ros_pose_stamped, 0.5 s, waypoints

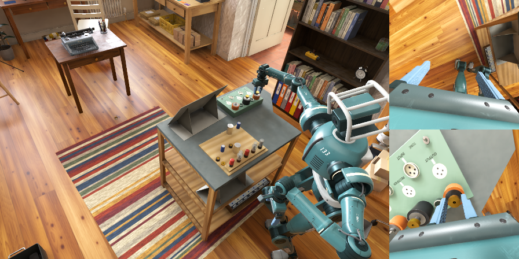R 238 -783 110, 1 1 -100, -94 -35 -1, 34. L 367 271 208, 0 0 -100, 0 -100 0, 110. Base. Camera 770 847 1282, -3 -71 -70, -100 -1 5
right_pose: {position: {x: 0.2379, y: -0.7834, z: 0.1097}, orientation: {x: -0.822, y: 0.570, z: -0.001, w: 0.004}}
right_gripper: {position: 0.0339}
left_pose: {position: {x: 0.3666, y: 0.2706, z: 0.2078}, orientation: {x: -1.000, y: 0.001, z: 0.001, w: 0.002}}
left_gripper: {position: 0.1100}
base: {forward: 0.0000, left: 0.0000, turn_left: 0.000}

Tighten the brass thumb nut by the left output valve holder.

right_pose: {position: {x: 0.2377, y: -0.7831, z: 0.1098}, orientation: {x: -0.492, y: 0.871, z: 0.002, w: 0.003}}
right_gripper: {position: 0.0185}
left_pose: {position: {x: 0.3665, y: 0.2708, z: 0.2077}, orientation: {x: -1.000, y: 0.001, z: 0.002, w: 0.003}}
base: {forward: 0.0001, left: -0.0001, turn_left: 0.000}
